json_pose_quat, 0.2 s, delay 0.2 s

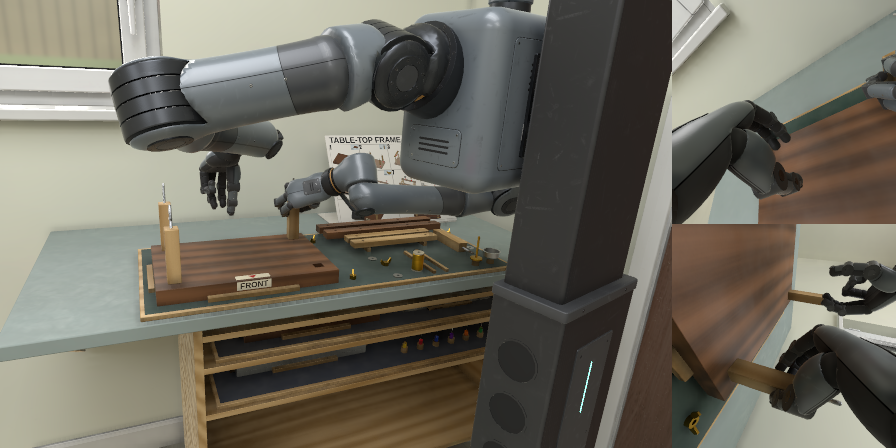R 540 70 120, 81 -23 -55, 27 96 -1, 23, tips 16 26 123, 25 66 125, 6 66 125, -14 42 56. L 517 262 161, -1 0 -100, -100 0 1, 44, tips 17 -16 124, 26 -77 124, 6 -77 124, -13 -40 66. Base. Camera -419 670 432, 76 -58 -29, -60 -80 4
{"right": {"position": [0.540, 0.070, 0.120], "rotation": [0.472, 0.117, 0.872, -0.066], "gripper": 0.023, "thumb": [0.016, 0.026, 0.123], "index": [0.025, 0.066, 0.125], "middle": [0.006, 0.066, 0.125], "ring": [-0.014, 0.042, 0.056]}, "left": {"position": [0.517, 0.262, 0.161], "rotation": [0.001, 0.707, -0.707, -0.003], "gripper": 0.044, "thumb": [0.017, -0.016, 0.124], "index": [0.026, -0.077, 0.124], "middle": [0.006, -0.077, 0.124], "ring": [-0.013, -0.040, 0.066]}, "base": [0.000, 0.000, 0.000]}

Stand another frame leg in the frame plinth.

{"right": {"position": [0.539, 0.069, 0.119], "rotation": [0.470, 0.116, 0.872, -0.067], "gripper": 0.037, "thumb": [0.017, 0.018, 0.123], "index": [0.026, 0.075, 0.125], "middle": [0.006, 0.075, 0.125], "ring": [-0.014, 0.041, 0.060]}, "left": {"position": [0.517, 0.262, 0.162], "index": [0.027, -0.077, 0.124]}}
